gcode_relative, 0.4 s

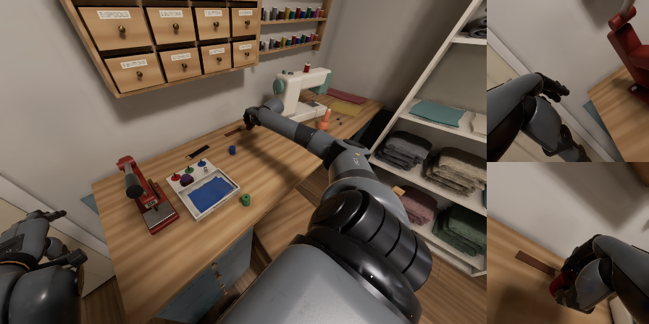R 678 -592 102, 31 -7 -95, 93 -19 32, 24, tips 16 26 123, 25 67 125, 6 66 124, -14 61 121. L 518 167 156, 43 0 -90, -90 1 -43, 96, tips 17 13 122, 29 -106 123, 6 -107 125, -18 -107 121. Base. Head -41 43. Camera 112 -55 555, 55 -48 -69, -66 -75 0

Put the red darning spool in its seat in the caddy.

T1 G91 G1 X-2.6 Y86.6 Z-0.5 A0.0 B0.0 C16.0 S8.8
